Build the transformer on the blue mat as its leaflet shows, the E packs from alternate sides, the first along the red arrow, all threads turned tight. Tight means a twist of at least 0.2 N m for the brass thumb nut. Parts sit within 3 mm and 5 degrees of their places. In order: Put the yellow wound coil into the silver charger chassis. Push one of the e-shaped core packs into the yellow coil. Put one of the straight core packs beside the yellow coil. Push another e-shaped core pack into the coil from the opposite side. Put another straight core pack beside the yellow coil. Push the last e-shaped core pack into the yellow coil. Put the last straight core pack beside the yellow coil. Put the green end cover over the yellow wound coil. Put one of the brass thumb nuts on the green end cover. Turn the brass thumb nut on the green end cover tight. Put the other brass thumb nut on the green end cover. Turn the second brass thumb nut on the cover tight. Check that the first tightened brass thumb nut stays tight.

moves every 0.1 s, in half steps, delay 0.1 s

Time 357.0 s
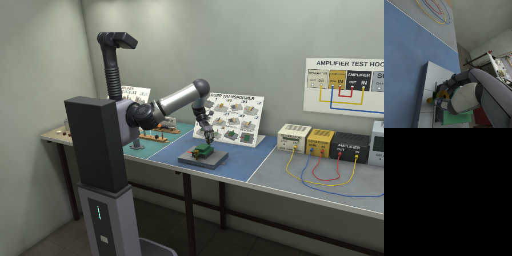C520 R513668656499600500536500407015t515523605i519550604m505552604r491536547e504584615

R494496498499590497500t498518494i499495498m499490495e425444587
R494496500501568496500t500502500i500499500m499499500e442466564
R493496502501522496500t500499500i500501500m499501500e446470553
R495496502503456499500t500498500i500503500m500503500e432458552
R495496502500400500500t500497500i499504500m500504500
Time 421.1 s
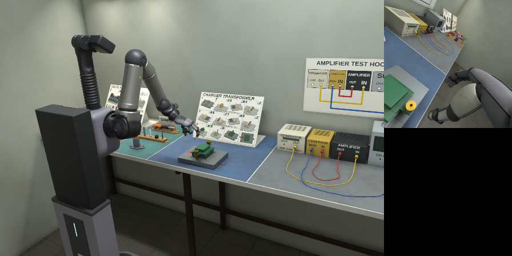C520 R490642619523596517584489447060t512503604i520576605m506575606r491534555e438543585

done
